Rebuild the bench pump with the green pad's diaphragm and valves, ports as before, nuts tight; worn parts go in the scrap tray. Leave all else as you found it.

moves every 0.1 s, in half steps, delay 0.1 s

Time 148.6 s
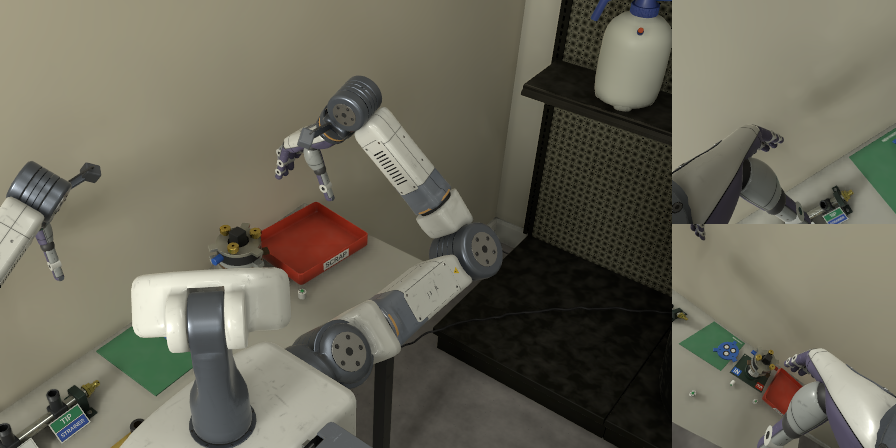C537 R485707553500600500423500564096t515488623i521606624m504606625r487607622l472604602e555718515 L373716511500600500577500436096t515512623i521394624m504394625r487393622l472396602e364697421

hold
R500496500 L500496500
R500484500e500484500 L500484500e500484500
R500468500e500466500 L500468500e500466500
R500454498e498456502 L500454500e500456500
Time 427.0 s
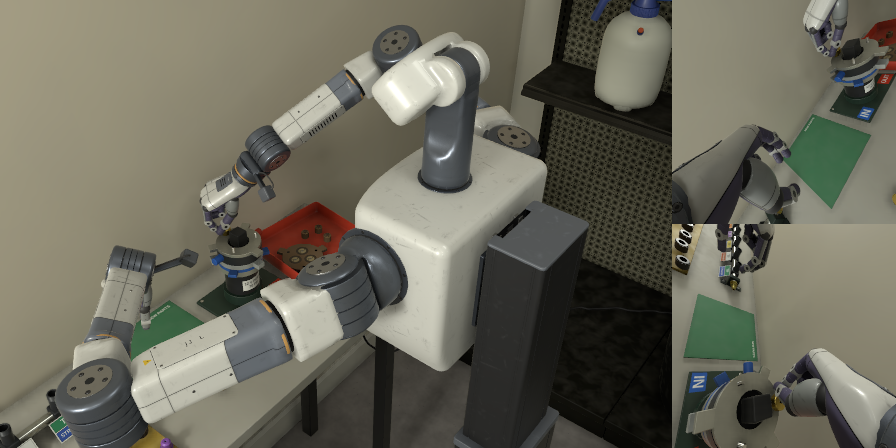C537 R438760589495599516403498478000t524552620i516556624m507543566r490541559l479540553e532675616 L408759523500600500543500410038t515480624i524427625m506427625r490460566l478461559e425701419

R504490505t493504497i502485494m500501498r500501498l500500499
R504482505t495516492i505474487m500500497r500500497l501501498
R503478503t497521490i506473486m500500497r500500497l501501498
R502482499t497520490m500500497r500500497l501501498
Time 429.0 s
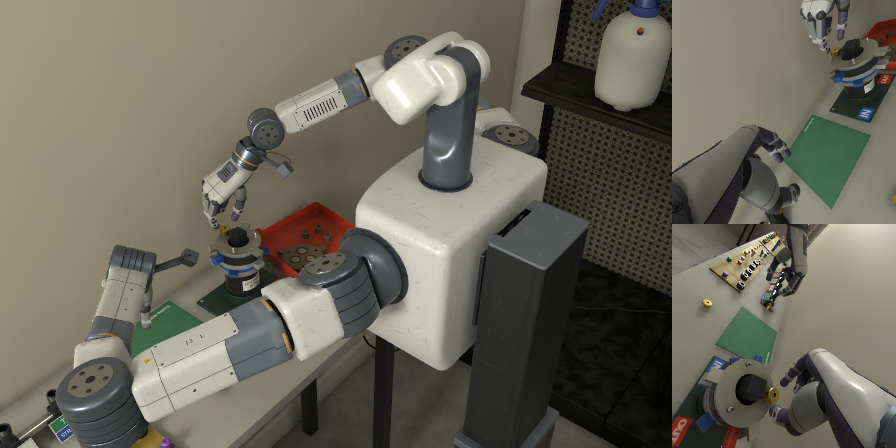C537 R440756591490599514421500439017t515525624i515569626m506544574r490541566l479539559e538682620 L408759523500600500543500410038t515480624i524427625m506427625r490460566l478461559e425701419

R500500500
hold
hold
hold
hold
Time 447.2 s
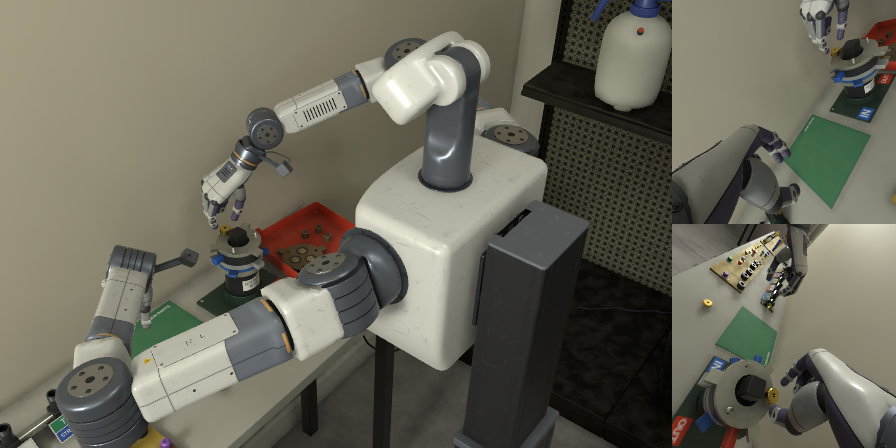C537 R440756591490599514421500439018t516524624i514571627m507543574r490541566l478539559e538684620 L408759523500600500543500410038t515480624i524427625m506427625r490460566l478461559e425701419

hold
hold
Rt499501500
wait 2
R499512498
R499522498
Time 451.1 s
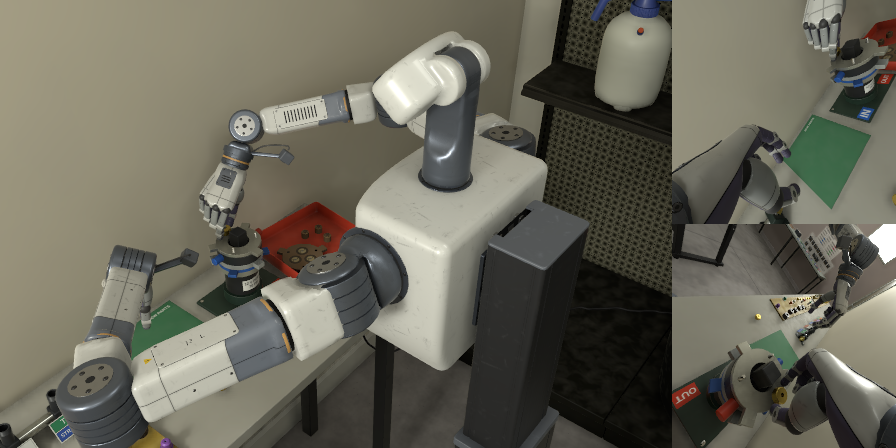C537 R440761591484599505467500406015t515526624i514569627m507543574r490541566l478539559e532698616 L408759523500600500543500410038t515480624i524427625m506427625r490460566l478461559e425701419

Rt500499500i500493499
Rt501511497i502483495m500500499r500500499l500500499
Rt502523492i504473489m500500497r500500497l501500497
R500500503500502500500t504532487i507466483
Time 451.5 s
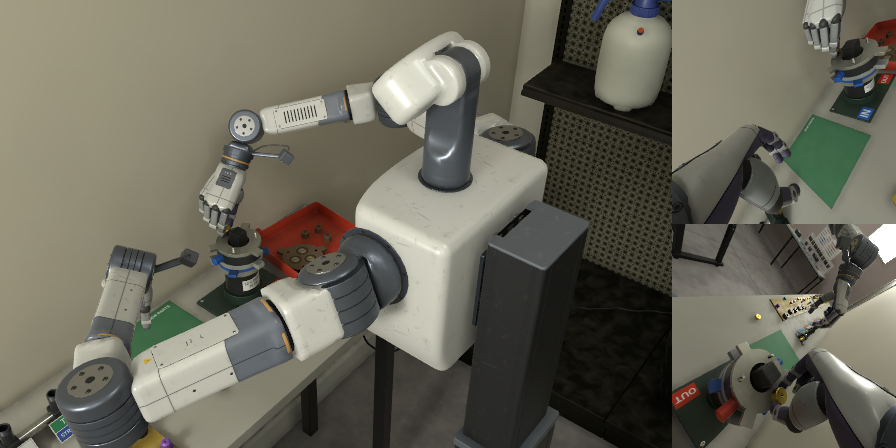C537 R440761591484599505467500406010t515528624i515562627m507543574r490541566l478539559e531698616 L408759523500600500543500410038t515480624i524427625m506427625r490460566l478461559e425701419

R501500502500514500500m500500497r500500497l501501497
R499502498501524502500t504525490i496476487m500500497r500500497
R480500498504532507500t499492504i497506503m500500503r500500503l500499503e511480509
R472500492502534506500t503489507l500499504
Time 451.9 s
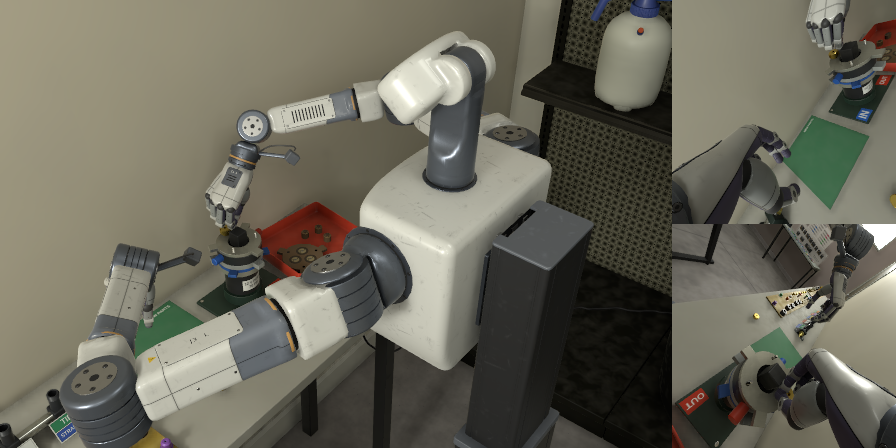C537 R443761592487599507456500410000t512546617i520538617m507543570r490540562l479540555e534697618 L410758523499600500543501410038t515480624i524427625m506427625r491460566l478461559e425701419

R480502488501536504500t502485506i497517510
R487506488500530503500t505497503i498510505m499500500r499500500l500501500
Rt508513496i501498498m500500497r500500497l500500498
Rt509523489i502490491l501500497
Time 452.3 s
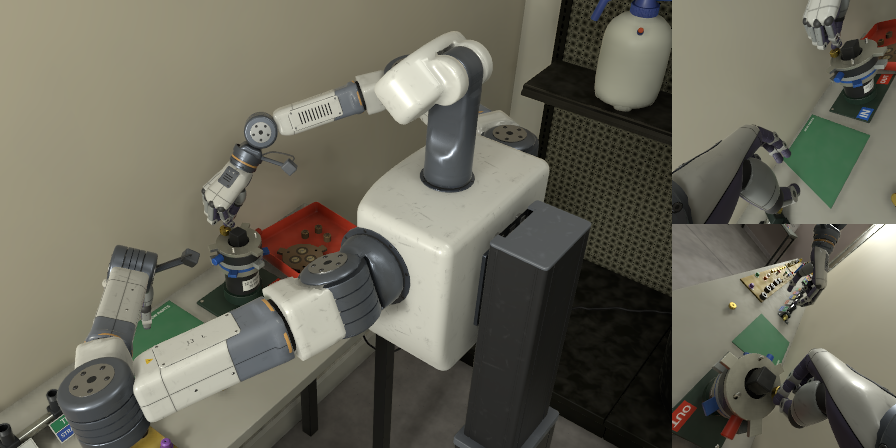C537 R440760591487598511435500424000t508540621i519536619m506543574r490540566l479539559e537691619 L409759522499600500543500410038t515480624i524427625m506427625r490460566l478461559e425701419

R493512498500500500500i502491493m500500497r500500497l501500497
Rt509521490m500500497r500500497
Ri501494496m500500497r500500497l500500498
R494502500500500500500m500500497r500500497l500500498
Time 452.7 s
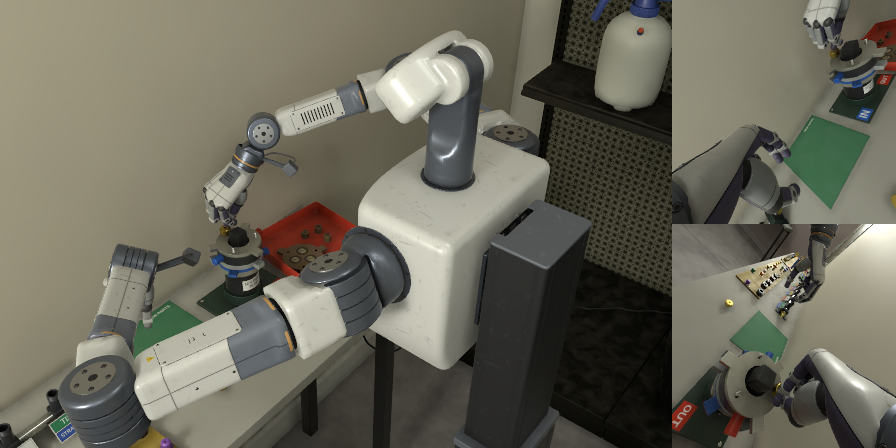C537 R441760592487598512433500426000t509545620i520533616m506543570r490540562l479539556e537691620 L409759523499600500543500410038t515480624i524427625m506427625r490460566l478461559e425701419

R494502500m500500497r500500497l500501498
Rm500500497r500501497l500501498
Rt508517492m500500497l500501498
Rt507517492i502494496l500501498
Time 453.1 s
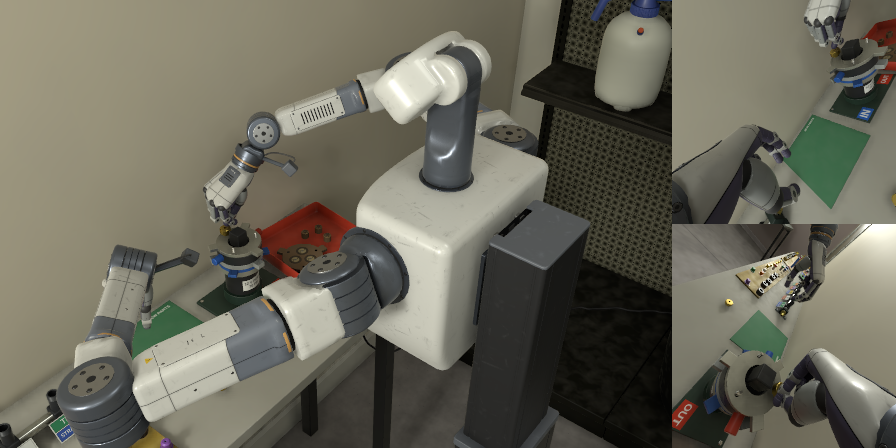C537 R441760592488598512433501426000t510546619i520533616m506544566r490540558l479540553e538690620 L408759523500600500543500410038t515480624i524427625m506427625r490460566l478461559e425701419

Rt504489505i498519510m500500503r500500503l500499503
R493496495t503492504i498519509m500500510r500499509l500498508
R493490495t504494503i499516507m500500507r500500506l501499505
R496484498t505494503i499512505m500500506r500500505l500500504
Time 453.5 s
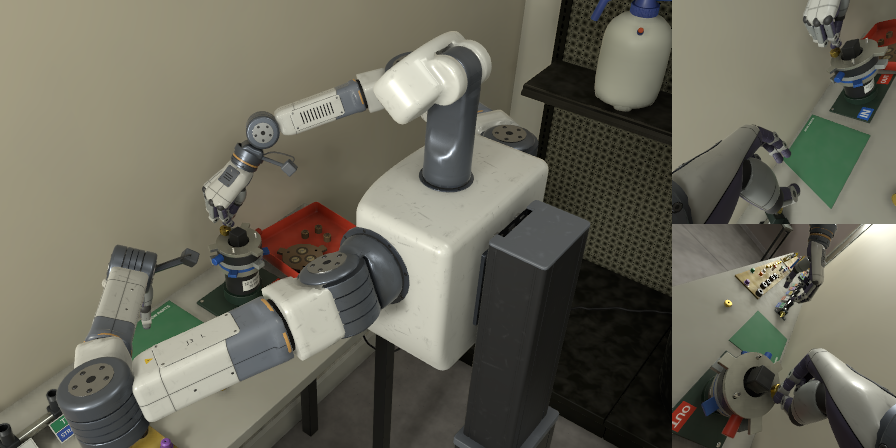C537 R440759592487598512433500426000t508543621i519539620m506543571r491540563l478539557e538690620 L408759523500600500543500410038t515480624i524427625m506427625r490460566l478461559e425701419

R499476498t506506499i501501501m500500501r500500501l501500500
R500478500t508516494i503489495m500500497r499500498l500501498
Rt509522489i504482489m500500497l501500497
Rt509521490i504482489m500500497r500500497
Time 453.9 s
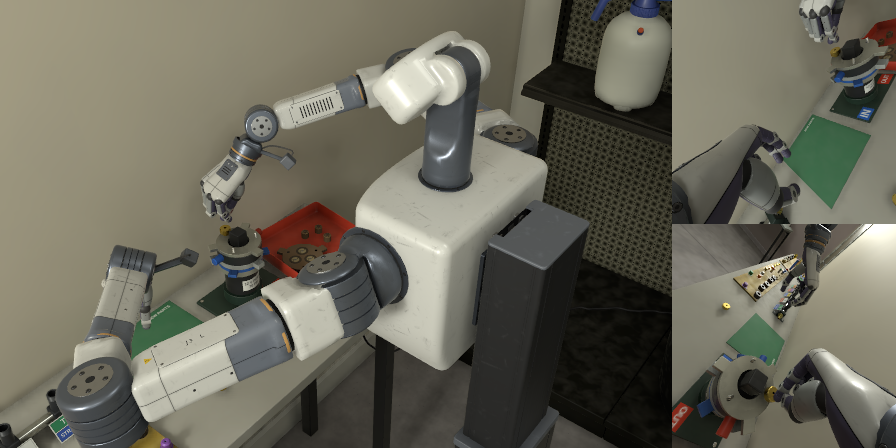C537 R440755592487598512433500426000t508547620i519540620m506543571r490540564l479540557e538689620 L408759523500600500543500410038t515480624i524427625m506427625r490460566l478461559e425701419

Ri504486491m500500497r500500497l501501498
Rt509516492i503489492m500500497l500500498
Ri503488492m500500497r500500497l500500498
R502500499500502500500t508514493i503490493l500500498
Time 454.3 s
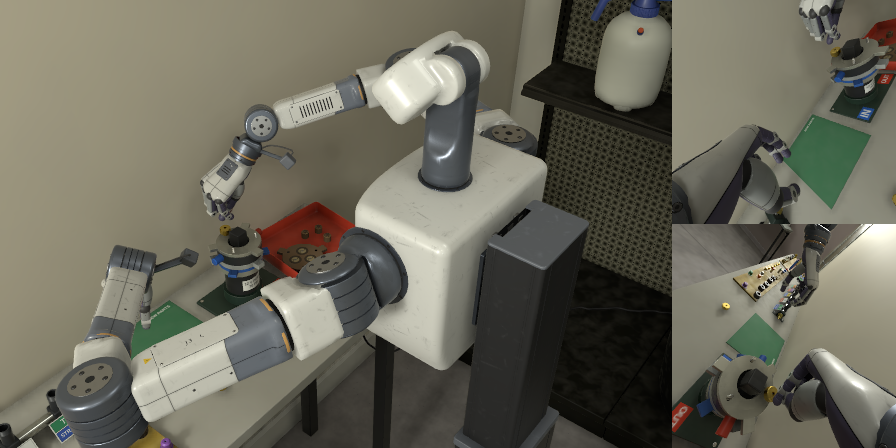C537 R440755592487598512433500426000t509551619i520535618m506544568r490540560l479540554e538688620 L408759523500600500543500410038t515480624i524427625m506427625r490460566l478461559e425701419

R500500497500508500500t506503499i500503499m500500501r500500501l500500501
R496500495500512500500t505484505i498522505m500500502r500500504l501498503
R495502494500516500500t504474507i497532507m500498505r500499504l500499505
R495502494500518500500i499530507m500500506r500500502l500500504
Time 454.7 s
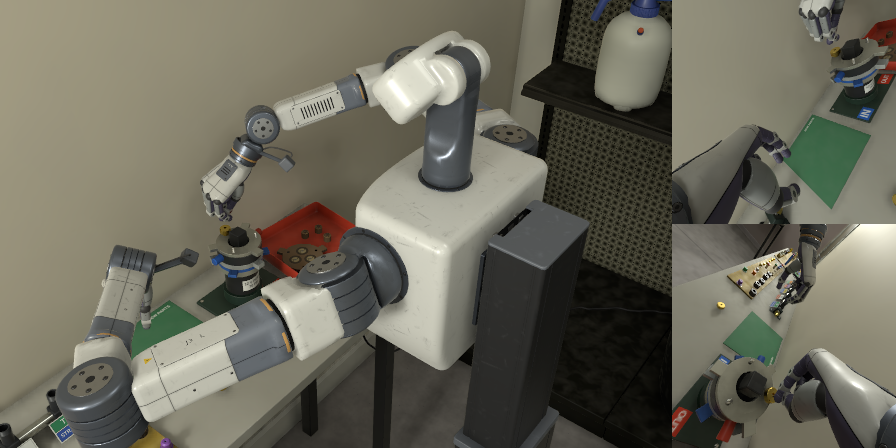C537 R440756591488598513428500430000t509548619i519542618m506543569r490540562l479539556e538687620 L408759523500600500543500410038t515480624i524427625m506427625r490460566l478461559e425701419

R496500495498514501500t504481504r500500502e499480498
R497500497498508501500t501494500i499506500r500500502l500500502
R499500498500504500500i498501500
Rt501500500r500500502
